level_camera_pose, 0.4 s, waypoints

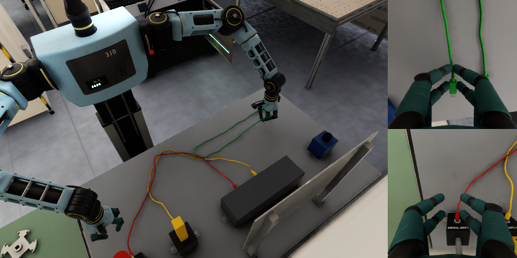R -341 835 237, 0 100 0, 84 0 54, 27, tips 18 -22 131, 19 22 131, -19 22 131, -19 -22 131. L 290 913 762, 0 100 0, -34 0 94, 0, tips 19 7 132, 19 -7 132, -19 -11 131, -19 14 131. Base. Camera 966, -5 79 61, 100 6 0
R415709309500600500584500554027t500500500i500500500m500500500r500500500 L572728440500600500466500594000t500500500i500500500m500500500r500500500 B500500500

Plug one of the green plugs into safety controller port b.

R415709309500600500584500554028t500499500 L561724419500600500526500596000t500477486i500533477m500530481r500469482
